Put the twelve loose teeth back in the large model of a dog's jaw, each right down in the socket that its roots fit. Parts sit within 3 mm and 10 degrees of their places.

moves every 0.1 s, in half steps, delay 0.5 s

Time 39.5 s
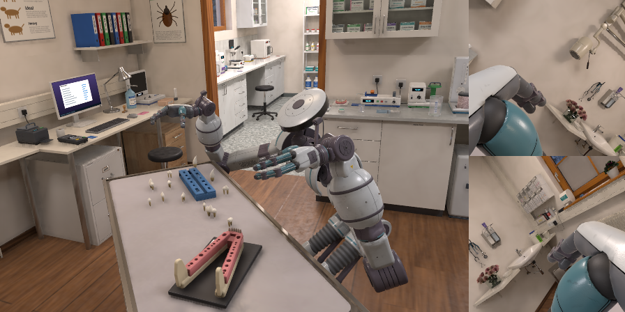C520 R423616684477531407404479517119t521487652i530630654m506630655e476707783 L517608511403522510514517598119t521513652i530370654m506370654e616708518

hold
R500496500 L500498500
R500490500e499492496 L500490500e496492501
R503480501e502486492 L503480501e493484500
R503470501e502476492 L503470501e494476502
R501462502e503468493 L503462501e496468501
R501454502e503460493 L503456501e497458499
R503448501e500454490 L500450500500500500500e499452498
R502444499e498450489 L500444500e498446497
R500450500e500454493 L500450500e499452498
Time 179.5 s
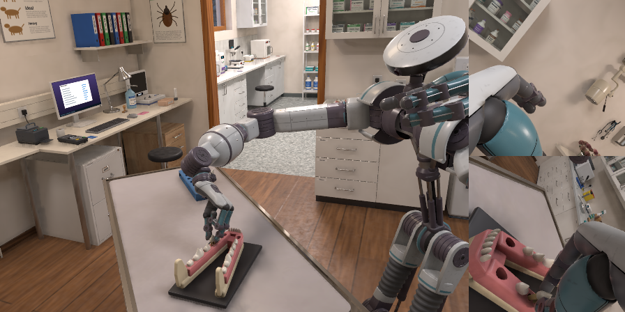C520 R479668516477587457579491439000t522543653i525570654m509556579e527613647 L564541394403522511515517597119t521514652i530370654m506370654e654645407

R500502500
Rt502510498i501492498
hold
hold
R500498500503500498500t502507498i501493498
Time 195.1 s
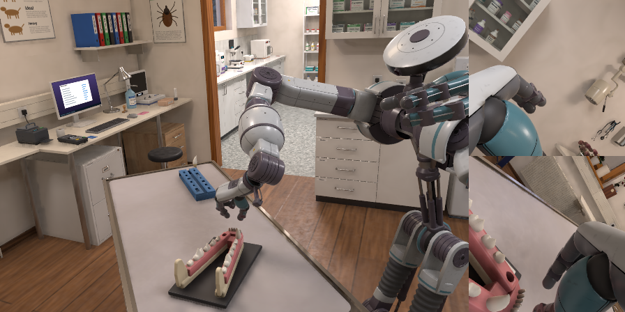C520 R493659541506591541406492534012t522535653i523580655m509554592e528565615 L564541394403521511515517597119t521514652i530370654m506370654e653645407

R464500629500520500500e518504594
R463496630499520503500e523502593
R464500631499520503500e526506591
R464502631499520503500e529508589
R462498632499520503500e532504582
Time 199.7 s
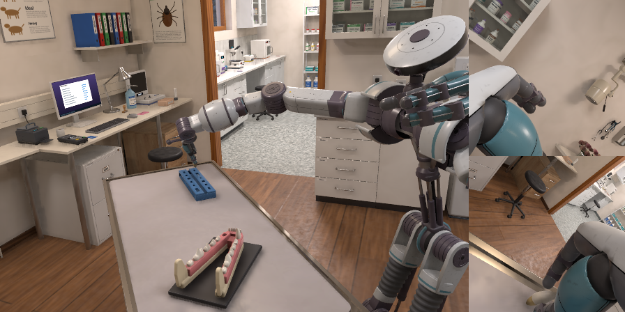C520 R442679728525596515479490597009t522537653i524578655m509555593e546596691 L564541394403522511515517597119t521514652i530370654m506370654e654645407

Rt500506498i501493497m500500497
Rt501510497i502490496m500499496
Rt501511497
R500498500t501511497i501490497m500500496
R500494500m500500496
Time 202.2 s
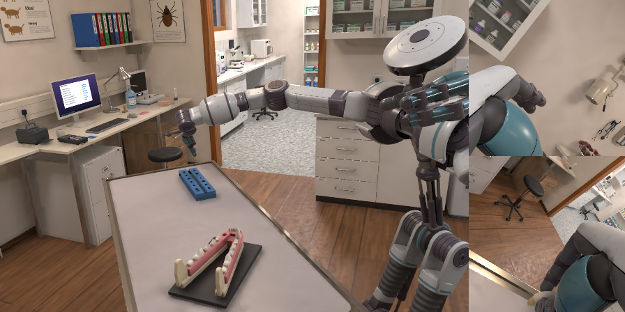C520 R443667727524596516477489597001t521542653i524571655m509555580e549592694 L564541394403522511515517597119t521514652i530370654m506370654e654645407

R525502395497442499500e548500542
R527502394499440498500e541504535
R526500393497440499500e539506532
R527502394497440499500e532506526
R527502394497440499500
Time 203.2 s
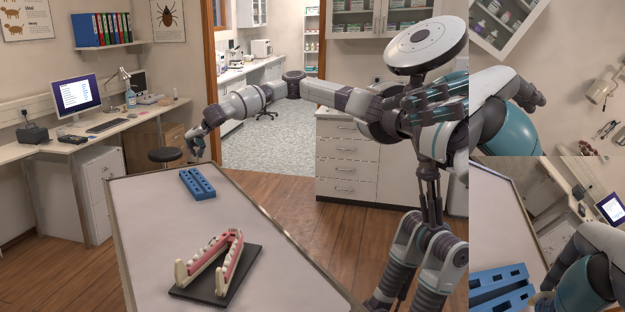C520 R453656682503595530411489544001t522542653i524571655m509555580e572585715 L564541394403522511515517597119t521514652i530370654m506370654e653645407

R525502395498440497500
R527504397499440498500
R524502397497440499500e491496494
R524500397497440499500e485488489
R524500397497440499500e479486483
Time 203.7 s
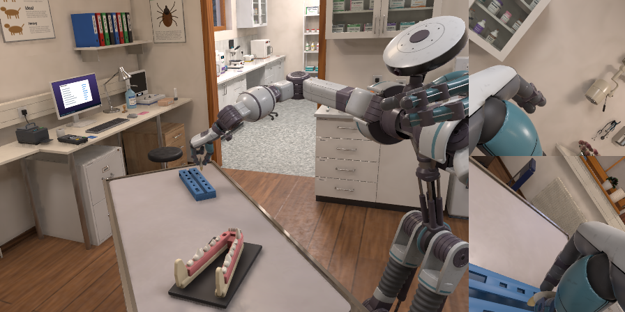C520 R459656654487595528401489491001t522542653i524571655m509555580e577587719 L564541394403522511515517597119t521514652i530370654m506370654e654645407

R524502397497438499500e473486478
R524502397496438498500e465484470
R522504398496440498500e459484465
R519500397497440499500
R521502396499440498500
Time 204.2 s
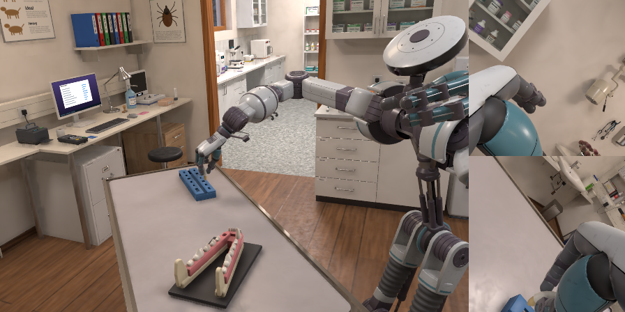C520 R467656623474595517423490437001t522542653i524571655m509555580e573585716 L564541394403522511515517597119t521514652i530370654m506370654e654645407

R521500396499440498500
R523502395497440499500e440522444
R521502396497440499500e437526436
R520502394499440498500e433532427
R519498393499440498500e434532417
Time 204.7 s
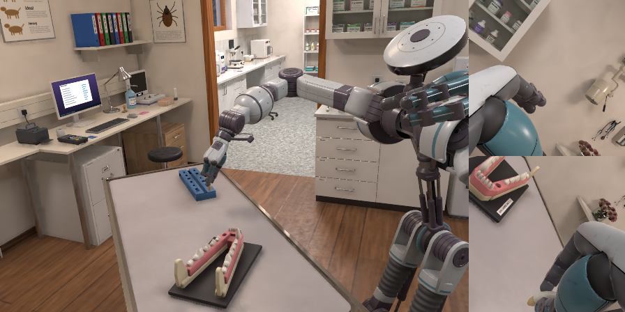C520 R472656598470595502463490408001t522542653i524571655m509555580e565582709 L564541394403522511515517597119t521514652i530370654m506370654e654645407

R520504394498440497500e432532408
R520500394499440498500e436530399
R519504397499442498500e438528392
R518500403499446498500e447520391
R517506415500452500500e455520395
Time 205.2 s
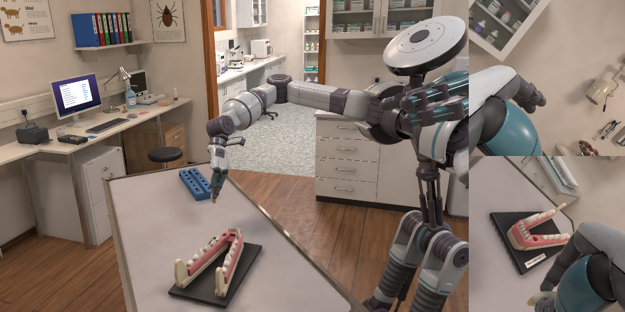C520 R479656570473595486516491402000t522542653i524571655m509555580e549586694 L564541394403522511515517597119t521514652i530370654m506370654e654645407

R514514432500462500500e467520413
R511522449500472500500e475518432
R507526468500482500500
R503518483500490500500
R498506494
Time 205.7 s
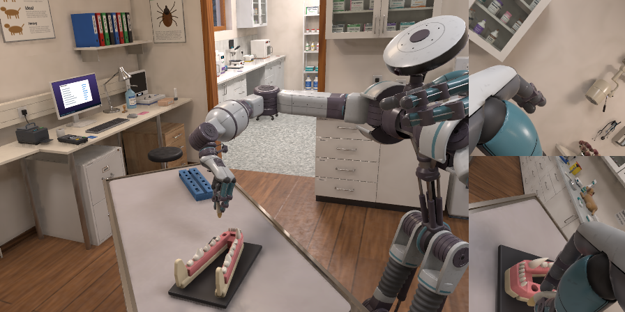C520 R485657541486595474568489427000t522542653i524571655m509555580e531595662 L564541394403522511515517597119t521514652i530370654m506370654e654645407

hold
hold
hold
R500504500500498500500
R500506500
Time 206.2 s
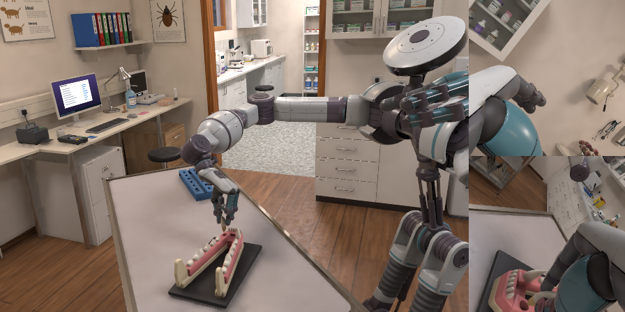C520 R487661530492595471580489442000t522542653i524571655m509555580e527598651 L564541394403522511515517597119t521514652i530370654m506370654e654645407

R502508499500498500500
R500508500500498500500
R500512500
R500514500
R500516500
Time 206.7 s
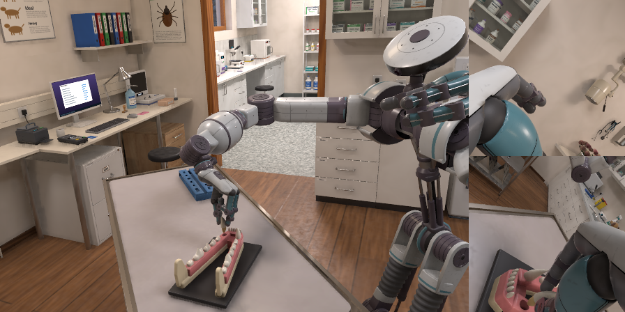C520 R487662530492595471581489443000t522542653i524571655m509555580e527599650 L564541394403522511515517597119t521514652i530370654m506370654e654645407

R500516500
R500516500
R500516500e502502499
R500514500e502500499
R500510500
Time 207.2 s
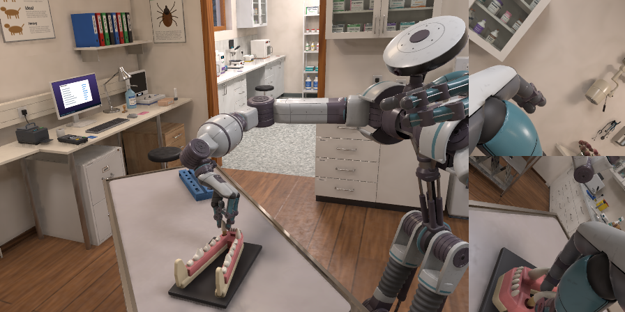C520 R487665530493595471582489443000t522542653i524571655m509555580e527601650 L564541394403522511515517597119t521514652i530370654m506370654e654645407

R501510502
R500506500t503510497m500501499
hold
hold
R500500500502498499500t501507498i501492497
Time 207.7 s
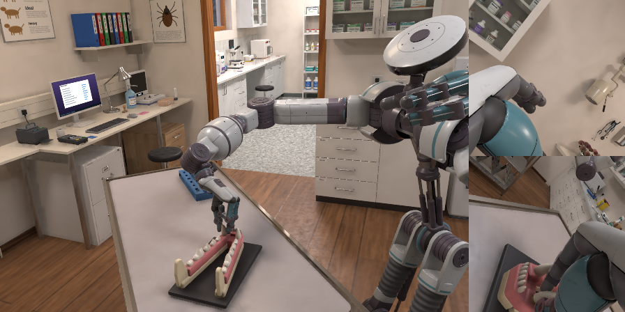C520 R487669530493595471582489443000t522542653i524571655m509555580e527602650 L564541394403522511515517597119t521514652i530370654m506370654e654645407

R499498498505498497500t500502499i500497499
R499498498505500497500t500499500i500501500
R501498497503500498500
R500498500i500501500
Rt500499500i500501500
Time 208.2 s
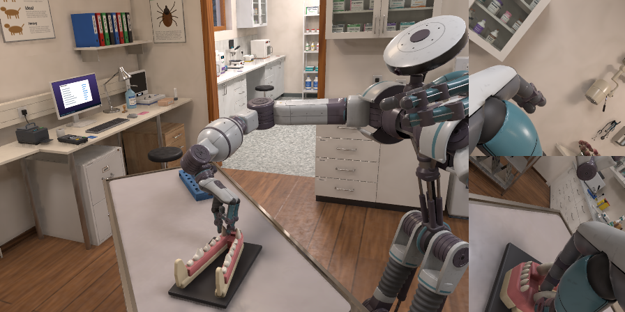C520 R487670530493595471582489443001t522542653i524571655m509556579e527603650 L564541394403522511515517597119t521514652i530370654m506370654e654645407

Rt500497500i499503500
Rt500493500i499508500m500500502
Rm500497506
R497492499500504500500t500497500m500496508
R492478498500508500500t500501500m500500506
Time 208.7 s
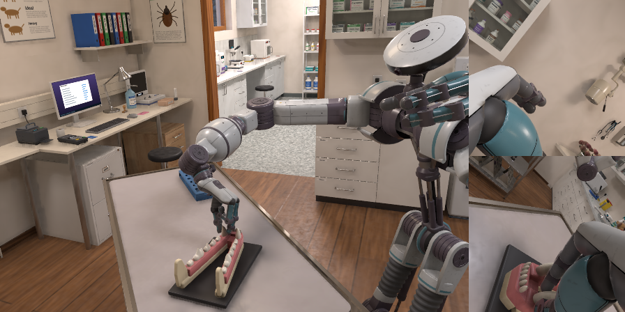C520 R487669530495596474582489444004t522541653i524573655m509556579e526602647 L564541394403522511515517597119t521514652i530370654m506370654e654645407

R479452495498518501500t500501500m500500504e502470511
R467428491498528501500m500500503e503456515
R455406487498540501500m500499504e504446517
R445400484498550501500m500500503e507440514
R437396482498554504500m500501503e510432510
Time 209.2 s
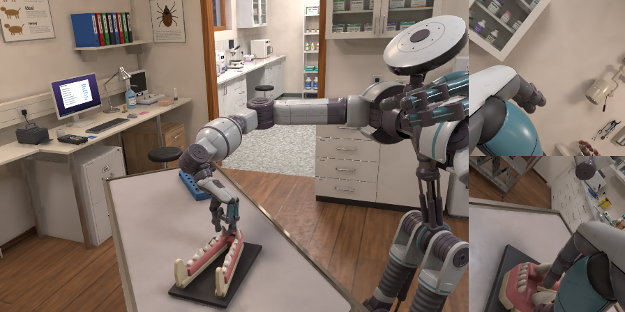C520 R487668530494596474581489442012t522534653i523581655m509553586e526602647 L564541394403522511515517597119t521514652i530370654m506370654e654645407

R437402482498554504500t500498500i500501499e511430505
R448428485499546503500t499495500i499505499e507442500
R459446487498536504500t500492501i499508500e507454500
R473472492498524504500t500490500i499510500e506470501
R485486496498514504500t500489500i499511500
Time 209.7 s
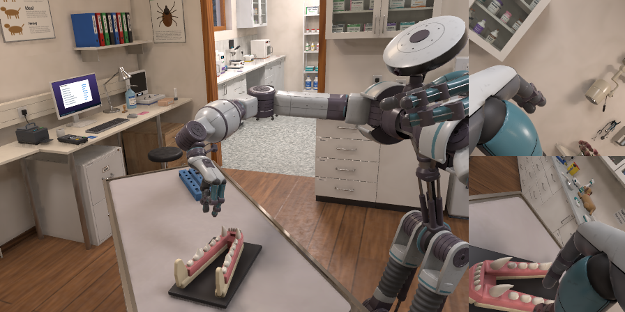C520 R473644527483596478553490416012t522535653i523581655m509553591e528586651 L564541394403521511515517597119t521514652i530370654m506370654e654645407

Rt500490500i499509500
R498500501
hold
hold
hold
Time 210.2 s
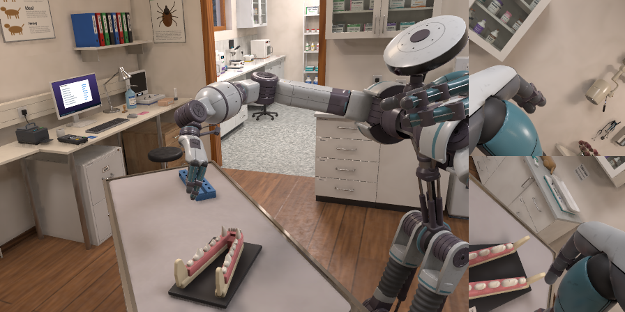C520 R463632524476596483527490404029t521524653i522592655m509554592e529576650 L564541394403522511515517597119t521514652i530370654m506370654e653645407

hold
hold
hold
hold
hold
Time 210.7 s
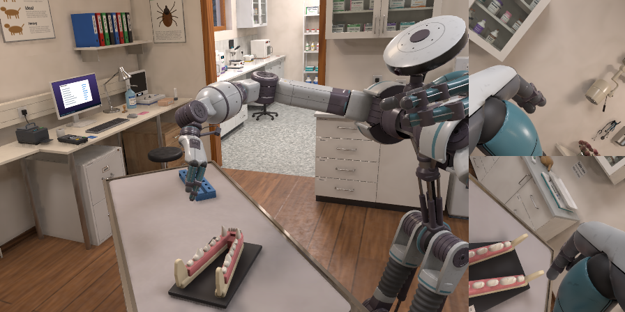C520 R463632524475595483526489404038t521518653i521598655m509554592e529576650 L564541394403522511515517597119t521514652i530370654m506370654e654645407

hold
hold
hold
hold
hold
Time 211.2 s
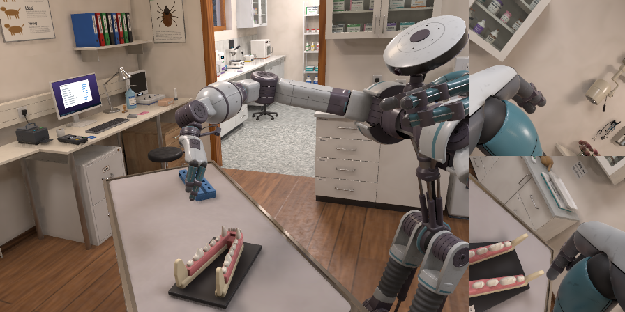C520 R463632524475595483526489404038t521518653i521598655m509554592e529576650 L564541394403522511515517597119t521514652i530370654m506370654e654645407

done
